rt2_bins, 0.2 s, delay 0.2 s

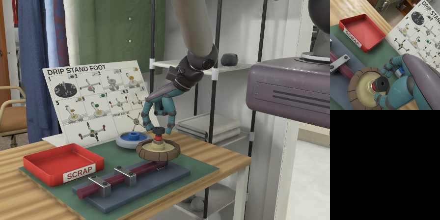R 474 60 151, -1 1 -100, 96 26 -1, 45, tips 15 17 124, 23 76 125, 6 77 125, -10 40 66, -22 39 60. Camera -183 664 447, 70 -66 -26, -68 -73 3

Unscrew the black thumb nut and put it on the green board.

0 128 128 128 129 127 44 136 128 128 128 128 128 128 128 128 128 128 128 128 128 128 128
